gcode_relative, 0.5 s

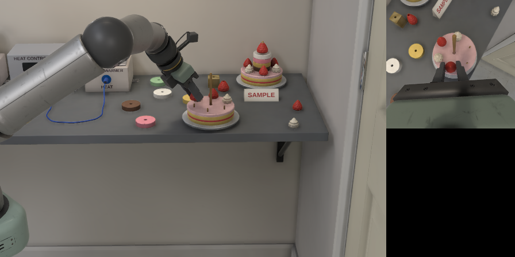R 700 -24 84, 55 -10 -83, -18 -98 0, 26. Camera -397 -1152 733, 63 65 -43, 72 -70 -1

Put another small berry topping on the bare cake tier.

G91 G1 X-2.5 Y1.6 Z-17.8 A0.0 B0.0 C0.0 S25.2
